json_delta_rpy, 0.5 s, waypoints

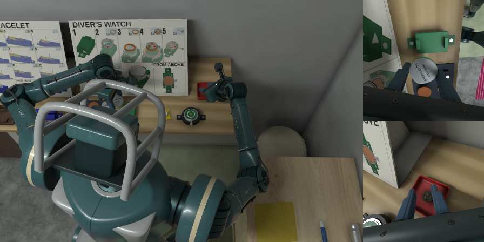R 587 -38 887, 35 61 -71, 86 -51 -1, 30. L 398 252 918, 0 0 -100, -100 -4 0, 53. Base. Camera -189 -284 2088, 44 20 -87, 37 -93 -3

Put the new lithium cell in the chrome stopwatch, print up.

{"right": {"position": {"x": -82.6, "y": 55.4, "z": 35.3}, "rotation": {"roll": 2.6, "pitch": -1.8, "yaw": 5.5}, "grip": 0.40}, "left": {"position": {"x": -0.1, "y": 0.1, "z": 0.5}, "grip": 0.38}, "base": {"forward": -0.1, "left": 0.1, "turn_left": 0.0}}
